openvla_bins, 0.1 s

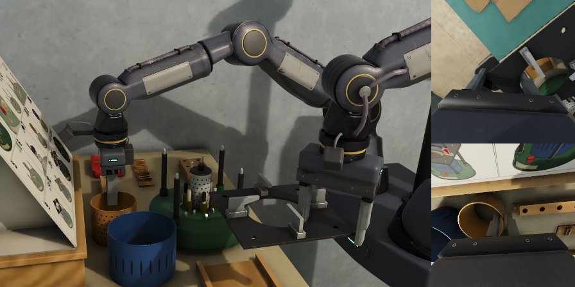R -220 113 1041, -5 94 35, -27 -35 90, 16. L 174 127 738, -4 94 35, -88 -20 42, 75. Base. Camera 546, 5 -94 -35

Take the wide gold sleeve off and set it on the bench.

128 123 126 128 128 128 38 128 128 128 128 128 128 151 128 128 128
